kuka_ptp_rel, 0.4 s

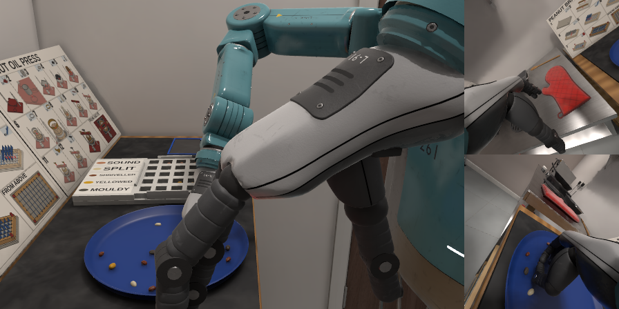R joints 101 50 -120 121 51 -29 37, 440 -123 12, 3 4 -100, 58 81 5, 0, tips 18 36 106, 19 54 107, 7 44 72. L joints 78 56 -41 132 66 -106 60, 446 244 237, 0 0 -100, -100 0 0, 96, tips 15 12 123, 21 -106 124, 4 -106 125. Torso joints 279. Base. Camera 517 422 391, -20 -92 -35, -98 21 0

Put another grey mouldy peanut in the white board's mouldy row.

R: PTP_REL {A1 2.41, A2 0.55, A3 -0.59, A4 0.49, A5 3.19, A6 0.03, A7 -1.89}
R: SET_index({index_x 0.9, index_y -1.5, index_z -0.7})
R: SET_middle({middle_x 0.2, middle_y 0.2, middle_z -4.7})
